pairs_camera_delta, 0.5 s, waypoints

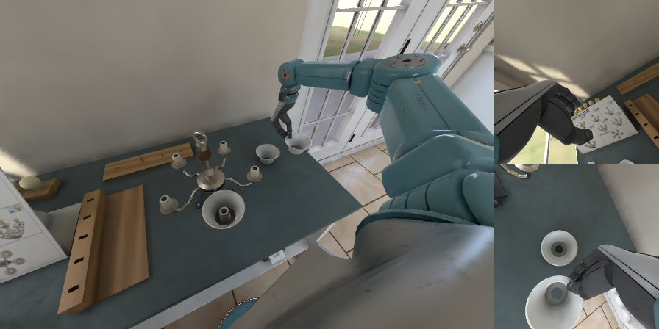R 160 -113 651, 44 86 27, -55 2 84, 0, tips 15 38 124, 21 51 125, 4 52 125. L -527 -69 22, 0 68 73, 60 58 -54, 50, tips 15 -14 125, 21 -79 125, 4 -80 126. Base. Head -37 47. Camera 518, 0 -68 -73

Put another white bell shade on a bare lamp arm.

R: position x=-77 y=+28 z=-113 rotation rx=-0.4 ry=-21.4 rz=-23.4 grip=+1 thumb thumb_x=+2 thumb_y=+12 thumb_z=-4 index index_x=-1 index_y=-7 index_z=-3 middle middle_x=+0 middle_y=-5 middle_z=-2 | L: position x=+0 y=+0 z=+0 grip=+1 thumb thumb_x=+0 thumb_y=+0 thumb_z=+0 index index_x=+0 index_y=+0 index_z=+0 middle middle_x=+0 middle_y=+0 middle_z=+0 | base forward=+0 left=+0 turn_left=+0.0
